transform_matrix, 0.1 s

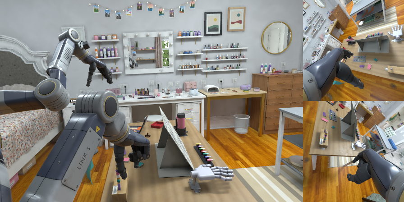R 404 -302 293, 0 0 -100, 94 34 0, 27, tips 15 18 124, 15 76 125, 7 44 74, -10 40 66, -21 39 60. L 568 169 486, 0 0 -100, -100 0 0, 96, tips 15 12 123, 21 -106 124, 4 -106 125, -13 -107 122, -28 -104 102. Base. Camera 124 -739 595, 63 75 -21, 76 -65 -5
right matrix: -0.340 0.941 -0.001 0.404 0.940 0.340 -0.004 -0.302 -0.004 -0.003 -1.000 0.293; gripper: 0.027; thumb: 0.015 0.018 0.124; index: 0.015 0.076 0.125; middle: 0.007 0.044 0.074; ring: -0.010 0.040 0.066; little: -0.021 0.039 0.060
left matrix: 0.000 -1.000 -0.002 0.568 -1.000 0.000 0.002 0.169 -0.002 0.002 -1.000 0.486; gripper: 0.096; thumb: 0.015 0.012 0.123; index: 0.021 -0.106 0.124; middle: 0.004 -0.106 0.125; ring: -0.013 -0.107 0.122; little: -0.028 -0.104 0.102
base: 0.000 0.000 0.000

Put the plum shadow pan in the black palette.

right matrix: -0.340 0.940 -0.002 0.404 0.940 0.340 -0.003 -0.303 -0.002 -0.003 -1.000 0.293; index: 0.015 0.075 0.125; little: -0.021 0.039 0.059
left matrix: 0.000 -1.000 -0.002 0.569 -1.000 0.000 0.003 0.168 -0.003 0.002 -1.000 0.486
base: -0.002 0.017 -0.019
